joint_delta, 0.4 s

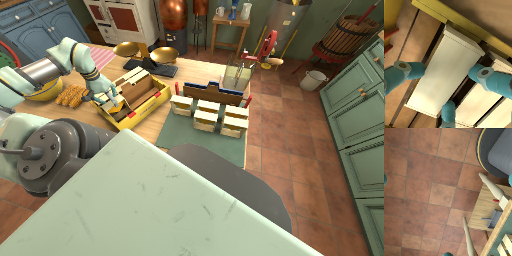R joints 129 87 -96 119 -144 164 53, 290 -459 1138, 0 0 -100, 0 100 0, 142, tips 0 -82 147, 71 41 147, -71 41 147. L joints 108 109 -110 109 -135 107 111, 238 613 924, 1 8 -100, -80 60 4, 54, tips 0 34 146, 33 -19 146, -29 -16 146. Torso joints 383. Base. Head 32 59. Camera 80 37 1402, 43 27 -86, 53 -85 0

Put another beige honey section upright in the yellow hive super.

Rt500500500m500500500 L501500497500500496502499t500501500i500500500m500500500 B500500500 E500500
